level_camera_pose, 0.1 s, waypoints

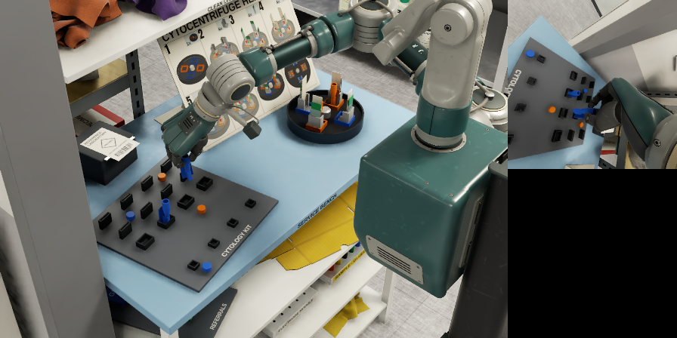R -142 947 1167, -10 91 39, -81 15 -57, 4, tips 15 32 124, 16 57 126, 6 45 64, -10 43 57, -22 41 52. Base. Camera 1113, 0 64 77, 100 0 0
R465737542490591539419515443004t500500500i500500500m500500500r500500500l500500500 B500500500

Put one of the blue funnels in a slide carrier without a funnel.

R471736549498591541411517459000t502507498i501493497m500500499r500500499 B500499500
